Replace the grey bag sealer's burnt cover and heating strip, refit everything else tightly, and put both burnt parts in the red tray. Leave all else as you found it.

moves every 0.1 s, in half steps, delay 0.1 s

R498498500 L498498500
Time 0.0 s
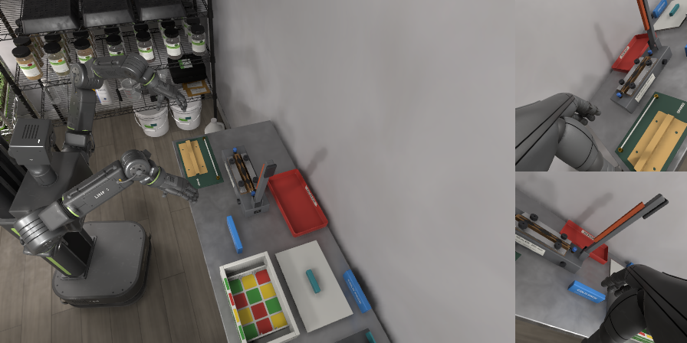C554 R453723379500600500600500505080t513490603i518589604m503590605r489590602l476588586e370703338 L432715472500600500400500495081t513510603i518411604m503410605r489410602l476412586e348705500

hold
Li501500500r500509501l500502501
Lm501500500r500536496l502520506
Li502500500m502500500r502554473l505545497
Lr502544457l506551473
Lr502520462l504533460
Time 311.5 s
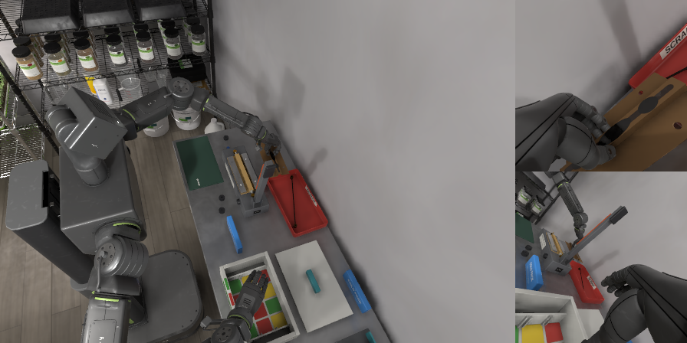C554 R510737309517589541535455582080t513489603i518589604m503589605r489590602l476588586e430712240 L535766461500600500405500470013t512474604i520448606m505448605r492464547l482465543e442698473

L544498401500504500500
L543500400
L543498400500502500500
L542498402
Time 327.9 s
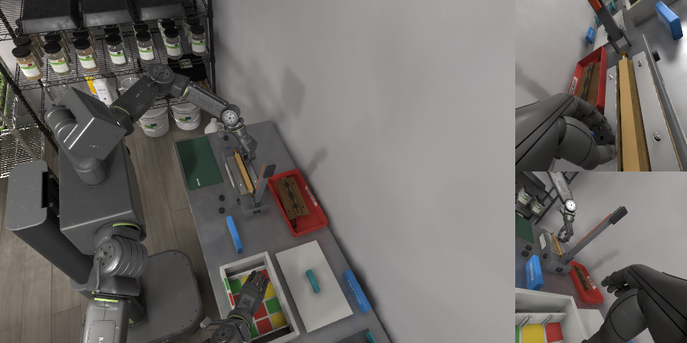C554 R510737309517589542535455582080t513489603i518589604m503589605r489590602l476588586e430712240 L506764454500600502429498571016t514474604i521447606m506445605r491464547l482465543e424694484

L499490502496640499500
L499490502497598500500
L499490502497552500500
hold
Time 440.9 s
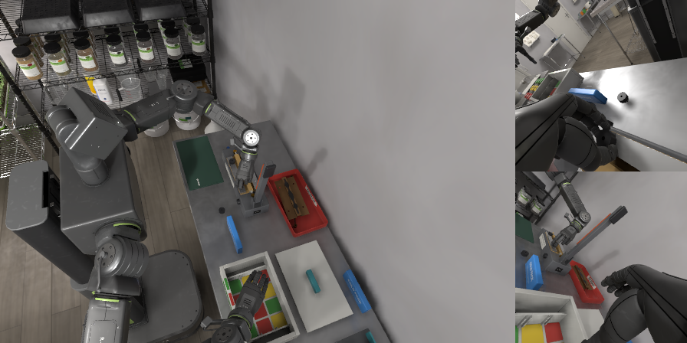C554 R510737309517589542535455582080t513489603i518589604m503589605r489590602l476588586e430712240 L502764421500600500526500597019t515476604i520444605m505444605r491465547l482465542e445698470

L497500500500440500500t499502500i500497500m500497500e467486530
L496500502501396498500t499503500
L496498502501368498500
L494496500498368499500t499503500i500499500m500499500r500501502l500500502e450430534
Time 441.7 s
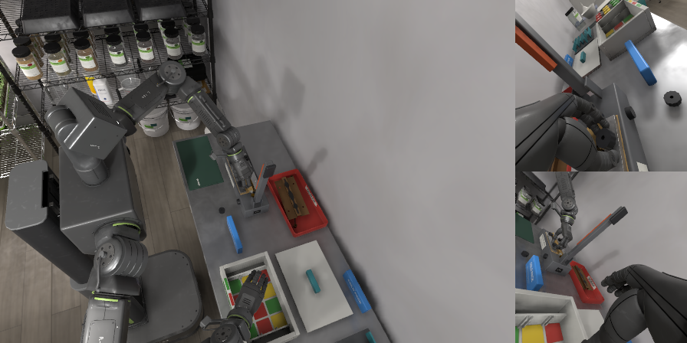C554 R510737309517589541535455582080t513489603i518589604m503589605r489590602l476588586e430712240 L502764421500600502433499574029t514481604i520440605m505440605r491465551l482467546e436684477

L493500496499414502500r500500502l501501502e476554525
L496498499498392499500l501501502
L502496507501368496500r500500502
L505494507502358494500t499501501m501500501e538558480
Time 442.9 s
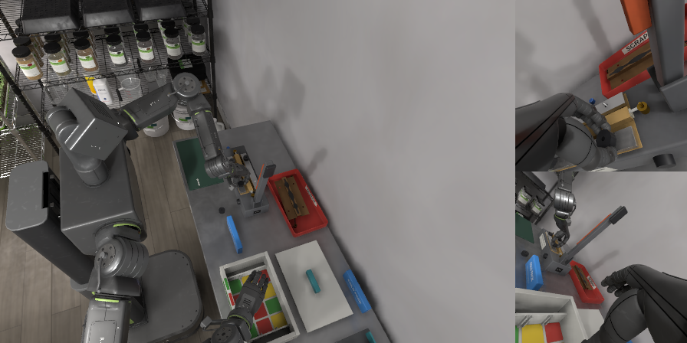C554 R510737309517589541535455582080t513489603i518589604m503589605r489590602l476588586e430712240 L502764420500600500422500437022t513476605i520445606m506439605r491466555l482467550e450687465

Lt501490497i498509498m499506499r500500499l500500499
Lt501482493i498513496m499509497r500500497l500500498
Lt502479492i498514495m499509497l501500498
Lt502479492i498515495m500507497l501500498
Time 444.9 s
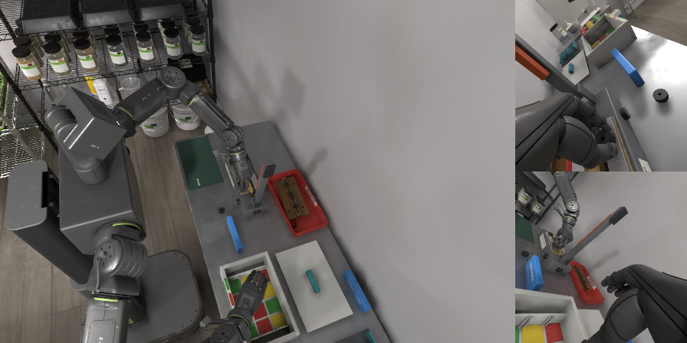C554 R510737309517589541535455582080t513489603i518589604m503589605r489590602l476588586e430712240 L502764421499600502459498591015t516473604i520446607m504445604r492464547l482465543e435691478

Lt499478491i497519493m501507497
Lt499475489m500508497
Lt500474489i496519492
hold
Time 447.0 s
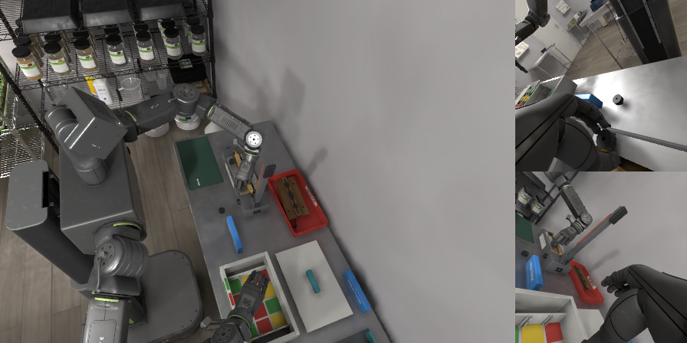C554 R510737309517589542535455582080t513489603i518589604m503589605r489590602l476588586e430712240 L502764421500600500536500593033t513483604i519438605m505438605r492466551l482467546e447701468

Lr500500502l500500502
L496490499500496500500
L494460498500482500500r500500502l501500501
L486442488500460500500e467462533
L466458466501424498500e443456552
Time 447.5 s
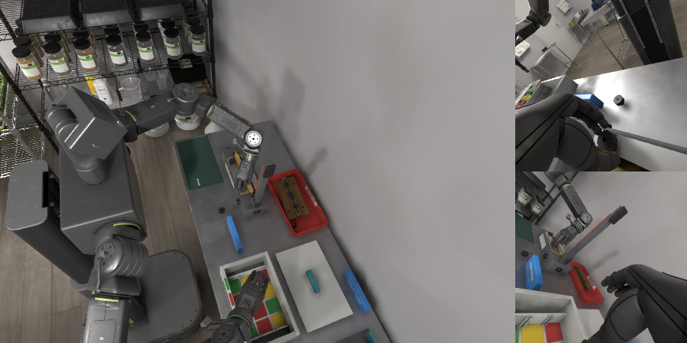C554 R510737309517589542535455582080t513489603i518589604m503589605r489590602l476588586e430712240 L502762421500600500534500594032t513483604i519438605m505439606r492466554l482467549e446700469

L446490443501398498500l500500501e433460554
L439518435498394499500e438462545
L444524439496404499500
L450530447496414499500e488452505
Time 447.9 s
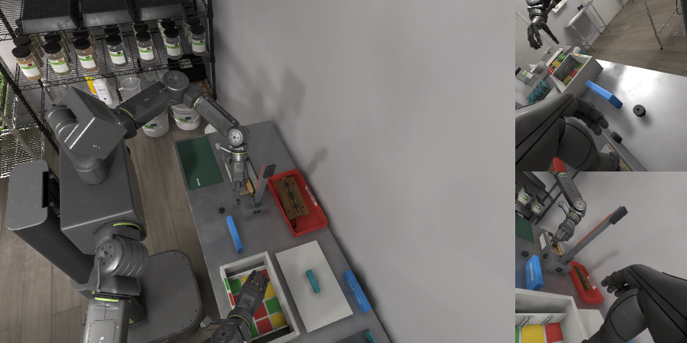C554 R510737309517589542535455582080t513489603i518589604m503589605r489590602l476588586e430712240 L495758414500600503485497599032t513483604i519438605m505439606r492466555l482467550e437693477

L453532450497422500500e496480502
Re503496500 L455536451497424500500e491542508
L458540454496424499500e481606510
L469542463497426497500
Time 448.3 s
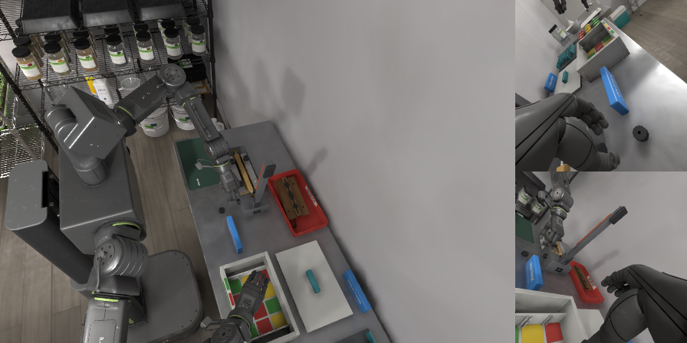C554 R510737309517589542535455582080t513489603i518589604m503589605r489590602l476588586e430712240 L488764405499600502442498581032t513483604i519438605m505439606r492466555l482467550e435689478

L481548479497438495500
L491544489498456496500
L497530495
hold
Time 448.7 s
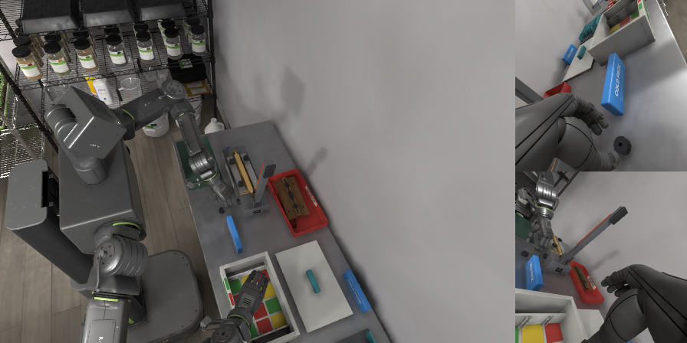C554 R510737310517589541535455582080t513489603i518589604m503589605r489590602l476588586e430711240 L483772400500600500416500555032t513483604i519438605m505439606r492466555l482467550e432707478

hold
hold
L497500503
hold
L497500503500498500500
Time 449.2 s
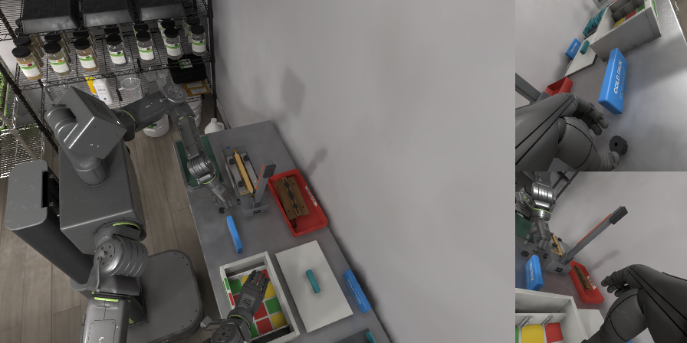C554 R510737309517589542535455582080t513489603i518589604m503589605r489590602l476588586e430711240 L484774400500600500414500551032t513483604i519438605m505439606r492466555l482467550e432709478

L497500500
hold
L497510500
L497528500
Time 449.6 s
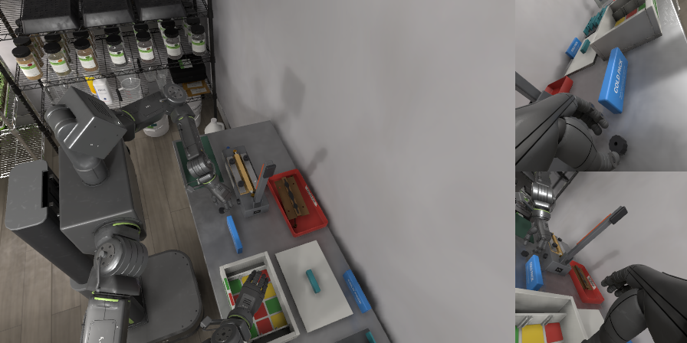C554 R510737309517589542535455582080t513489603i518589604m503589605r489590602l476588586e430711240 L483774400500600500414500551032t513483604i519438605m505439606r492466555l482467550e432709478

L497542500
L497544500
L499534502t500495500i500506500m500506500
Lt500489500i500511500
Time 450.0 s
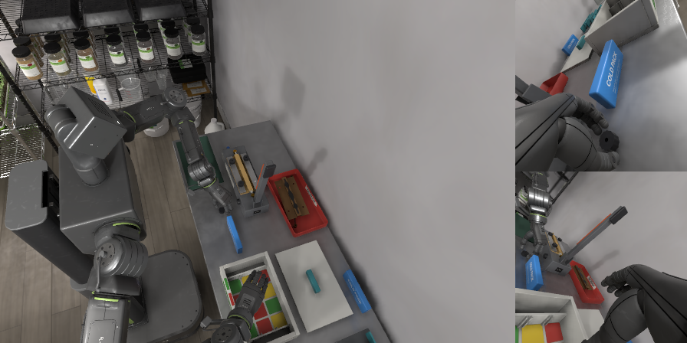C554 R510737309517589542535455582080t513489603i518589604m503589605r489590602l476588586e430711240 L483780400500600500414500551031t513483604i519439605m505440606r492466555l482467550e432713477

Li500506500m500506500
Lt500496500i500506500m500506500
Lt501494498i500504498m500505498l500500499
Lt501486495i499509497m500508496r500500498l500500498
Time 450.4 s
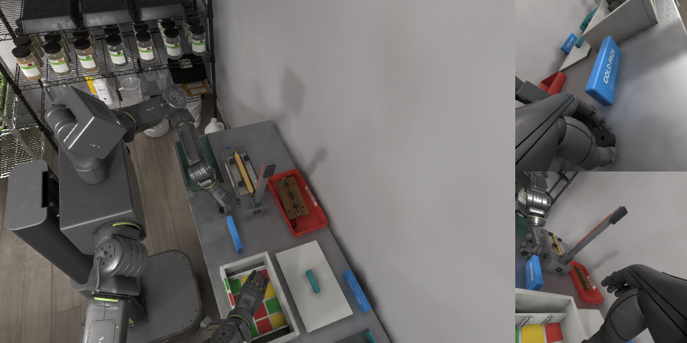C554 R510737309517589542535455582080t513489603i518589604m503589605r489590602l476588586e430711240 L484782400500600500414500551019t513477605i520445606m505445606r492466555l482467550e432714476

Lt502478492i498510496m499510495
L497500500m499509496r500500498l501500498
Lt502478492i499511497m499511496r500500498l501499498
Lr500500498
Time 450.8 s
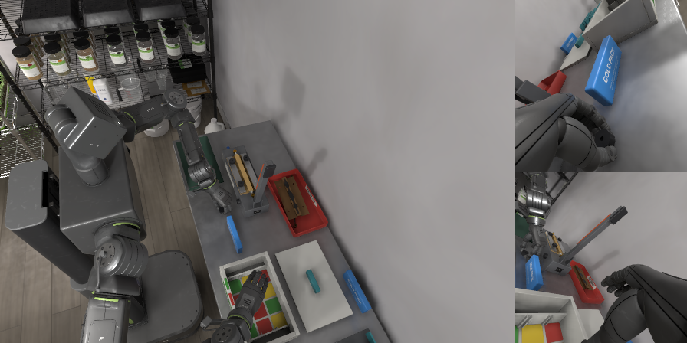C554 R510737309517589542535455582080t513489603i518589604m503589605r489590602l476588586e430711240 L484782400500600500414500551017t513476604i519447605m505446605r492466553l482467548e432714476

Lr500500498l500500498
L499484502
L499456502r500500498l500500498
L502422504500488500500e505458510
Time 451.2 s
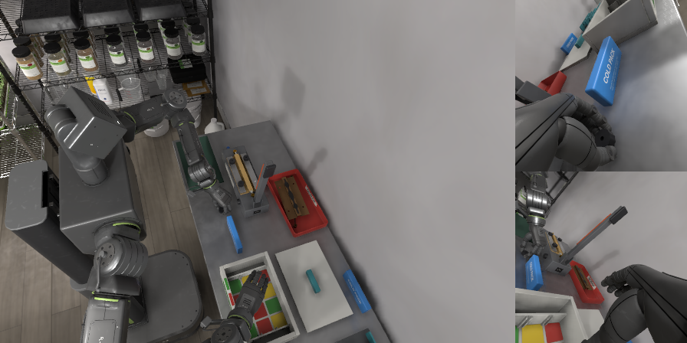C554 R510737309517589542535455582080t513489603i518589604m503589605r489590602l476588586e430711240 L484781400500600500414500551016t513476604i521447605m504446605r492466551l482467546e432714476

L505398507500468500500r500500498l500500498e509454508
L522396521500448500500e513456503
L546410539500438500500e516460500
L570432559500434500500i497511496r499499499l500499499
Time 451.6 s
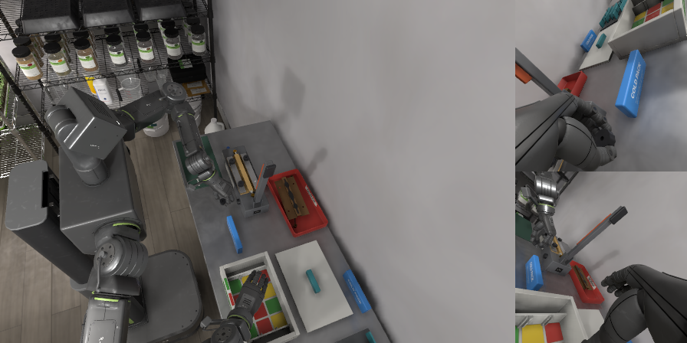C554 R510737309517589542535455582080t513489603i518589604m503589605r489590602l476588586e430712240 L486765401500600500406500533016t513476604i521447605m504446605r492466549l482467544e433708478

L587452571500434500500
L592464578500434500500
L593470579500434500500e531472482
L592478578501436498500r500499499l500499500e538460477
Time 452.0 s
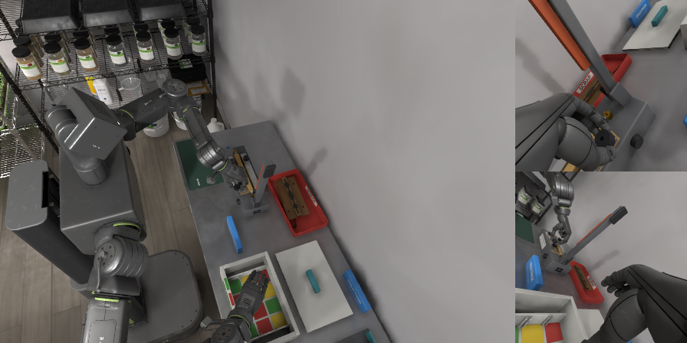C554 R510737309517589541535455582080t513489603i518589604m503589605r489590602l476588586e430712240 L500757413499600499400499496016t513476604i519447605m504446605r491465548l482466543e436703477

L587490571501438498500e547446469
L570510557501448498500e544454469
L546528539501464498500e533478473
L523534522501480498500e520500483
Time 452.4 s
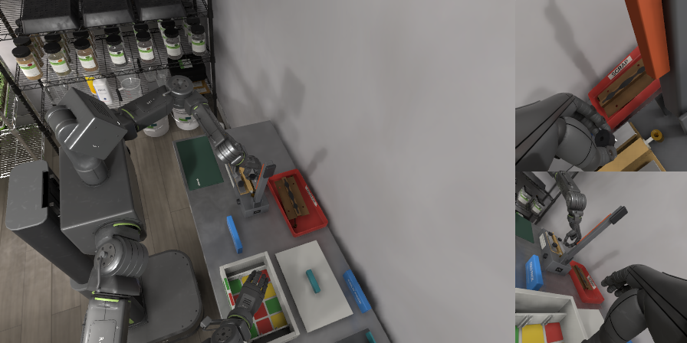C554 R510737309517589541535455582080t513489603i518589604m503589605r489590602l476588586e430712240 L514756424499600499407499462016t513476604i519447605m504446605r491465547l482465543e442696473

Le512506489
hold
hold
hold
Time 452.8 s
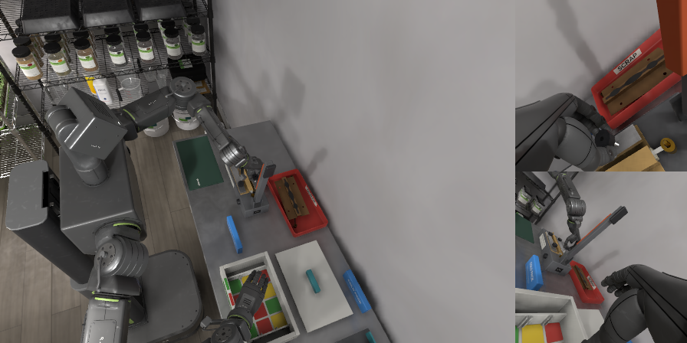C554 R510737309517589541535455582080t513489603i518589604m503589605r489590602l476588586e430712240 L516760426500600500410500457016t513476604i519447605m504446605r491465547l482465543e445696470

hold
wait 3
L500508500
L500514500
L500518500
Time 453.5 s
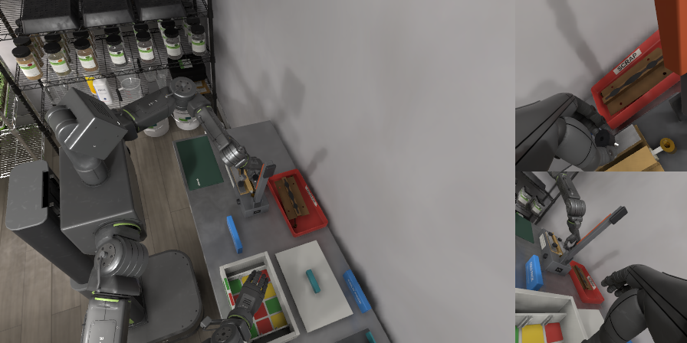C554 R510737309517589542535455582080t513489603i518589604m503589605r489590602l476588586e430712240 L516761426500600500410500457016t513476604i519447605m504446605r491465547l482465543e445696470

L500514500
L497510500
L497508500
hold
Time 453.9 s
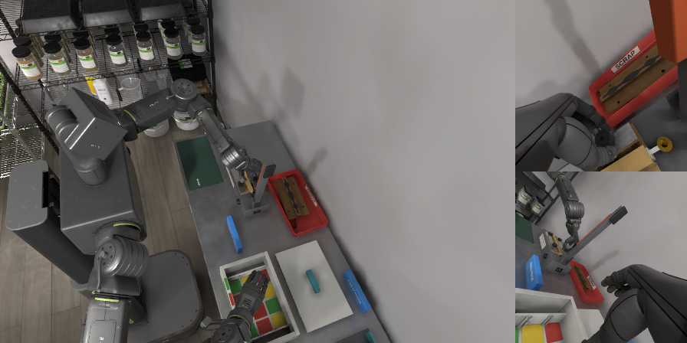C554 R510737309517589542535455582080t513489603i518589604m503589605r489590602l476588586e430712240 L517763426500600500410500457016t513476604i519447605m504446605r491465547l482465543e446697470

hold
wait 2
L497500500
L497502500500508500500t501479492r500499500
L496502502500548500500
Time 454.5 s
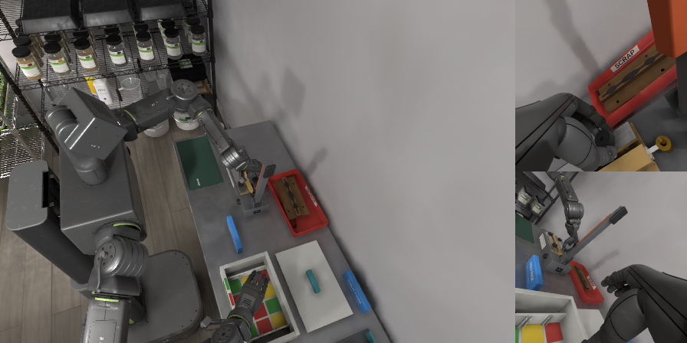C554 R510737309517589542535455582080t513489603i518589604m503589605r489590602l476588586e430712240 L517764425500600500410500457016t513476604i519447605m504446605r491465547l482465543e446698470

L495502503500594500500e460480534
L495502503500622500500
Re503498500 L493502502500628500500e471456522
L495502503498620499500
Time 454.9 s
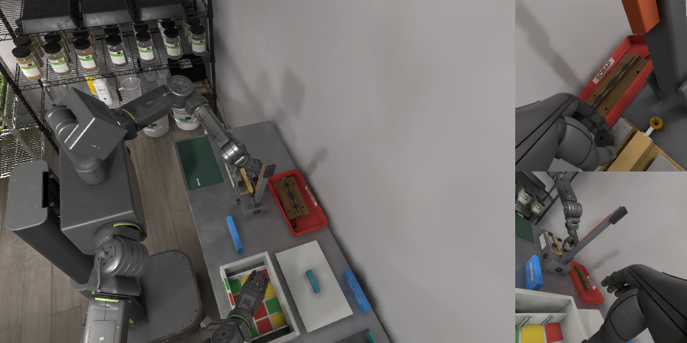C554 R510737309517589542535455582080t513489603i518589604m503589605r489590602l476588586e430712240 L516764426499600500400499497016t513475604i519447605m504446606r492464547l482465543e441695474

L496500505498610499500
L499500504498600499500t502481493m501513494e504516498
L499500504498604499500
L499500504499622502500
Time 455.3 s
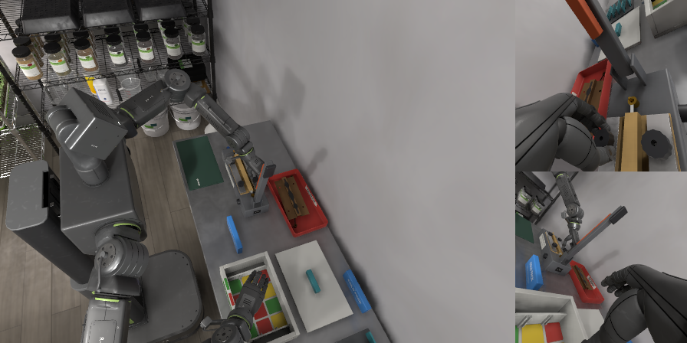C554 R510737309517589542535455582080t513489603i518589604m503589605r489590602l476588586e430712240 L516764426499600501419499559016t512475604i519446605m505446605r492464547l482465543e439691475

L499500504497640500500t501480493m499511495e553572450
L497494503497650500500
L499492502494636500500e579522413
L497490500496590502500
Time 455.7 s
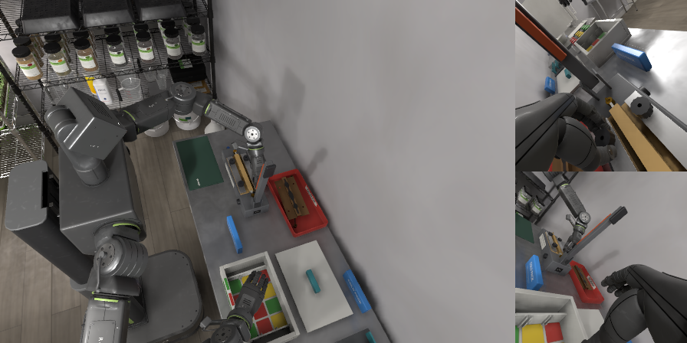C554 R510737309517589542535455582080t513489603i518589604m503589605r489590602l476588586e430711240 L517764426500600502480498598017t514475604i519446605m505446605r492464547l482465543e446702469

hold
L497492500500514500500
L496492502
hold
